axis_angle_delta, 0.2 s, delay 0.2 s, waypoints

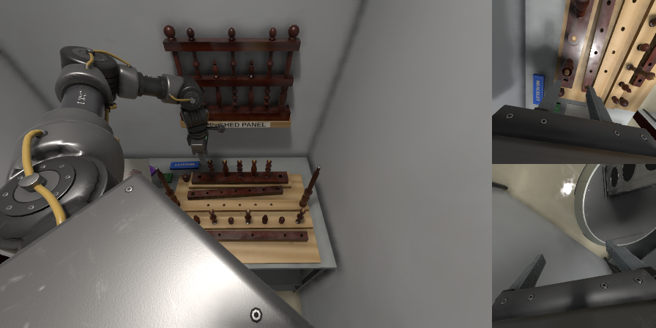R 10 -299 622, 1 2 -100, 1 100 2, 110. L 432 530 997, 1 0 -100, -77 -64 0, 46. Base. Head 39 50. Camera 111 48 1608, 50 41 -77, 63 -78 0

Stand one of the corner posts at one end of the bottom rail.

right position: 0.0 0.0 0.0
left position: -9.9 -0.6 2.8; rotation: 0.40 0.62 0.67 0.4
base: 0.1 0.0 0.0
head: -1.0 -0.1
